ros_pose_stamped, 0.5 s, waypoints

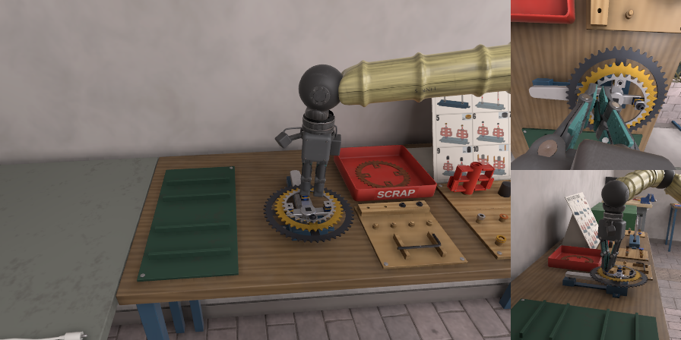R 712 -49 92, 0 1 -100, -91 42 0, 8. Camera 119 229 558, 81 -20 -55, -25 -97 -2
pose: {position: {x: 0.7118, y: -0.0493, z: 0.0921}, orientation: {x: -0.537, y: 0.843, z: 0.002, w: 0.003}}
gripper: {position: 0.0076}

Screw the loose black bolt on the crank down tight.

pose: {position: {x: 0.7041, y: -0.0373, z: 0.0908}, orientation: {x: -0.031, y: 0.999, z: 0.004, w: 0.001}}
gripper: {position: 0.0000}
